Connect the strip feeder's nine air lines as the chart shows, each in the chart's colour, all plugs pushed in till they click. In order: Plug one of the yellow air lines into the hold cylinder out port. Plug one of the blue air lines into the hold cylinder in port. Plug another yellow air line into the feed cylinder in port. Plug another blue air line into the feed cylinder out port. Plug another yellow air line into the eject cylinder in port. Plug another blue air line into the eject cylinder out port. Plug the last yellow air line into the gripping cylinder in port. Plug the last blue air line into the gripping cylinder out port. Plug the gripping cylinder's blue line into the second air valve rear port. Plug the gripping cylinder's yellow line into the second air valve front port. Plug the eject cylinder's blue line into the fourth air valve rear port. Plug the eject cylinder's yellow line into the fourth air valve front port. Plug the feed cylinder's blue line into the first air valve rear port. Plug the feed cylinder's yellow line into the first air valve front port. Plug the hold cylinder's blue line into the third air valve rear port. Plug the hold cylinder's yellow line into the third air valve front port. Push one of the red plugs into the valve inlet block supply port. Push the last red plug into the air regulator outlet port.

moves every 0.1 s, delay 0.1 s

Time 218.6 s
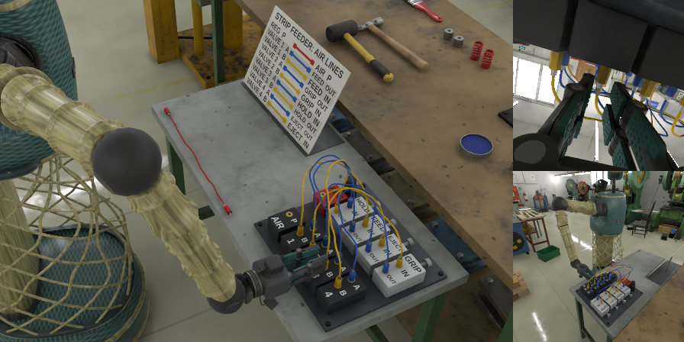C543 R535798496590504544456501590022e447682457

R480485503492499507500
R485486508488499510500
R488486512486498511500
R490486514485498512500
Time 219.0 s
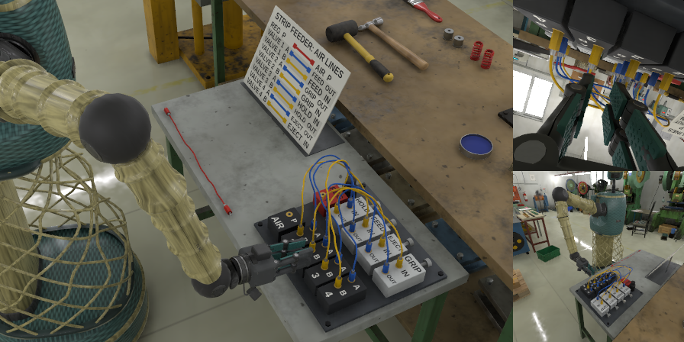C543 R527792498588521544454507589022e444667460

R490487514485499513500
R490487514485499513500
R490487515485498513500
R491487516484498513500
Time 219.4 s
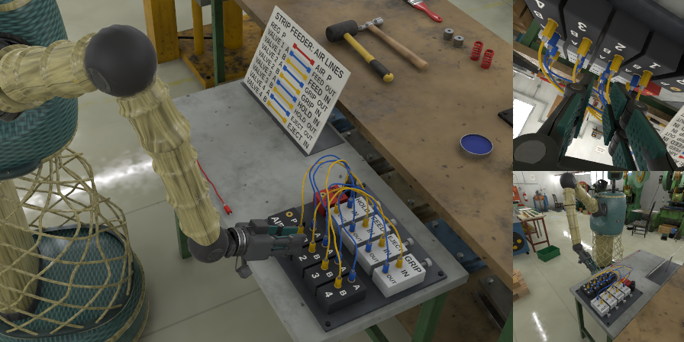C543 R522787503580545538450517585022e446646478

R491488516484498513500
R491489515485499513500
R490489514485499513500
R490489514484498513500
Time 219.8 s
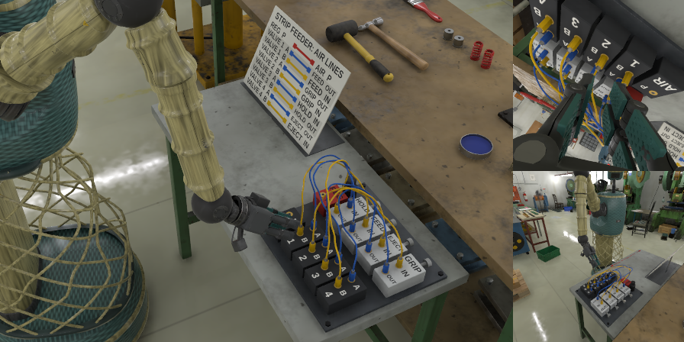C543 R518782509569567528444525579022e448628502

R490490515484498513500
R489492518485497512500
R488495519486495512500
R486500523488492510500
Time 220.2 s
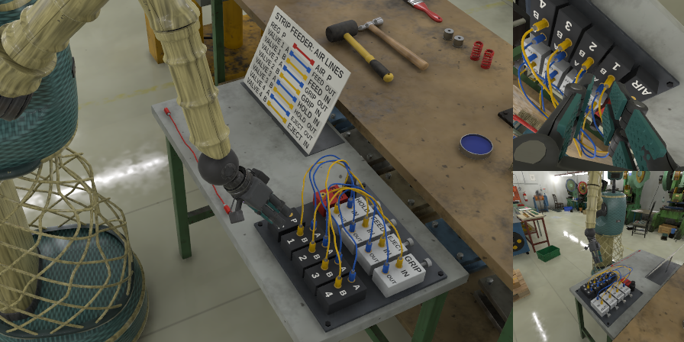C543 R514778516555583514435531570022e448617527

R483504526490488509500
R481508530492485509500
R481509531493484508500
R481510532493484507500
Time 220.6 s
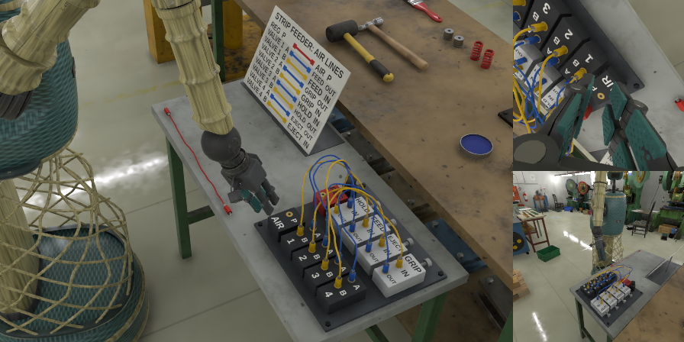C543 R506780528541591511420530552022e446614540

R480510533493483507500
R479510533493483508500
R479509531493484508500
R479510530494484507500
